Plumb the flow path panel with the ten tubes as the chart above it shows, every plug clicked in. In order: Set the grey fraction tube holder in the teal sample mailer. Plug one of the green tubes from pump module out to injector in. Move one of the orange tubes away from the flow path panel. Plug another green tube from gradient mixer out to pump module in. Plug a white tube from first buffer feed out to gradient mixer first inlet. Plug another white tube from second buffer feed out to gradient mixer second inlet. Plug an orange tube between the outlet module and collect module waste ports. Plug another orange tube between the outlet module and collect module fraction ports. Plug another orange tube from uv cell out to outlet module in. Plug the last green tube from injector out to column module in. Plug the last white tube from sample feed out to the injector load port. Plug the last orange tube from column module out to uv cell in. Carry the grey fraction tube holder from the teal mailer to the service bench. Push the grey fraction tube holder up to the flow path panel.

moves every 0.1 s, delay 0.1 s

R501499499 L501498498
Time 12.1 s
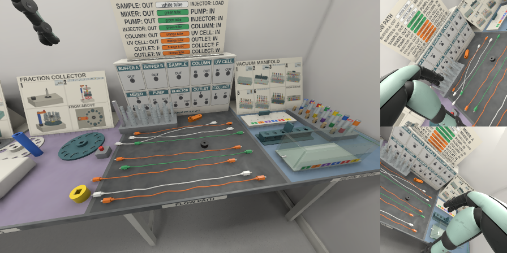C536 R525484269500600500515500599081t513490603i518589604m503590605e581481232 L447499291500600500485500401081t513510603i518411604m503410605e387501252 E509520

E500490
E500468
L500499499 E500444
E500433
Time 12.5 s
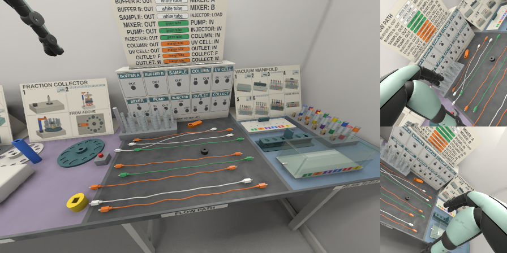C530 R525486268500600500515500599081t513490603i518589604m503590605e581484231 L447502290500600500485500401081t513510603i518411604m503410605e387503251 E509513

R500498498 E500443
hold
hold
hold
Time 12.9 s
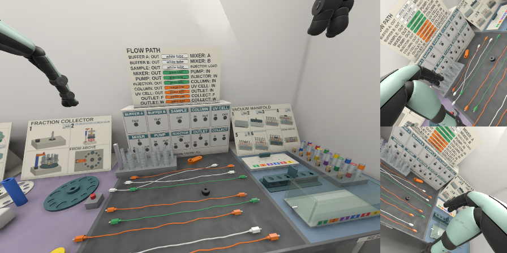C519 R524491268500600500515500599081t513490603i518589604m503590605e581489231 L447506290500600500485500401081t513510603i518411604m503410605e387508251 E509502

hold
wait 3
E497509
E489533
E479563
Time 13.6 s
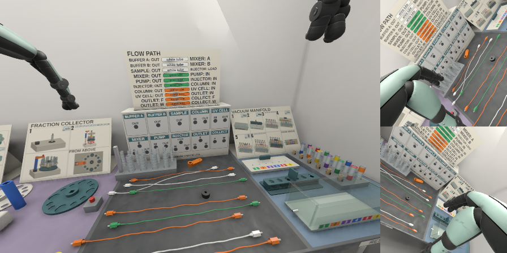C521 R524490268500600500514500599081t513490603i518589604m503590605e581488232 L446505289500600500486500401081t513510603i518411604m503410605e387507250 E508504

E472586
E471588
E478568
hold
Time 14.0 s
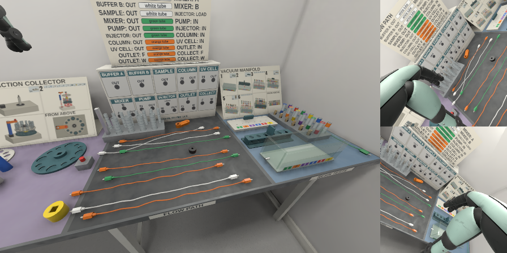C541 R519481273500600500503500600081t513490603i518589604m503590605e580479243 L440497285500600500497500400081t513510603i518411604m503410605e385499239 E501525

hold
hold
hold
hold
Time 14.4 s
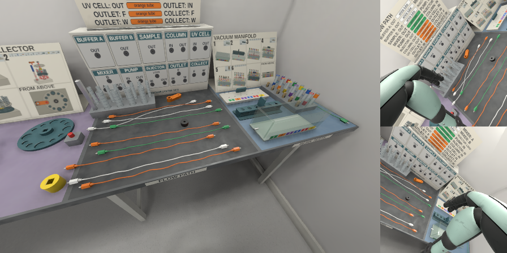C545 R518480274500600500501500600081t513490603i518589604m503590605e579478245 L438496284500600500499500400081t513510603i518411604m503410605e384497237 E500528

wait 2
E508500
E529498
E561496
E595493
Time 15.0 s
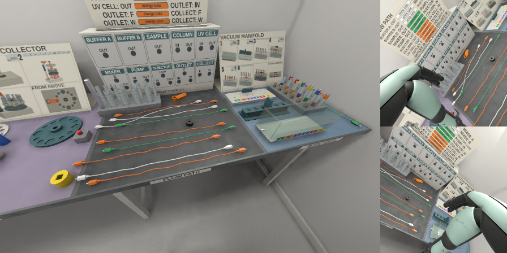C544 R523480271500600500511500599081t513490603i518589604m503590605e581478236 L445496290500600500489500401081t513510603i518411604m503410605e386498249 E506528

E621492
E636491
E636491
E623491
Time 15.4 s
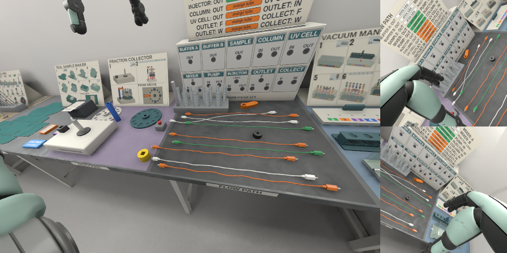C537 R544483248500600500566500575081t513490603i518589604m503590605e572481186 L491498308500600500434500425081t513510603i518411604m503410605e420500308 E542525

E596493
R500499498 E561496
hold
hold
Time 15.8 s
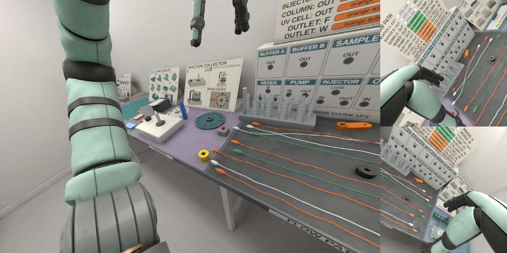C532 R548484235500600500584500555081t513490603i518589604m503590605e559482168 L513500307500600500416500445081t513510603i518411604m503410605e444502326 E557524

hold
hold
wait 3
R498495498 L498494498
R497488497e495489496 L497488497e497489498
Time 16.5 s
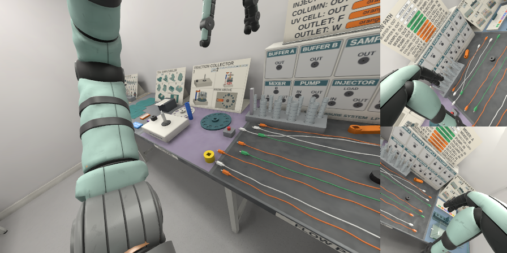C532 R549484234500600500584500554081t513490603i518589604m503590605e557482167 L514500307500600500416500446081t513510603i518411604m503410605e445501326 E558524

R496481496501500499500e492479491 L497481496501500499500e494481497
R495476496e489473489 L496475496e493475496
R497473497e487473492 L496472497e496474495
R500474498e489475494 L499474498e497475495
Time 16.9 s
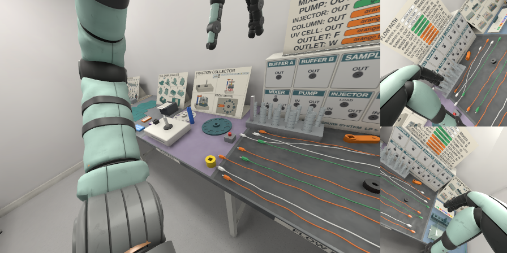C531 R553485237501600501585499553081t513490603i518589604m503590605e557482166 L519500310501600501415501447081t513510603i518411604m503410605e449502328 E558524

R502479500e493477495 L501479500e497477497
R502480500e495478495 L502480500e496478497
R501479499e495478496 L501479499e496478497
R499480498e495478496 L499479499e496479497
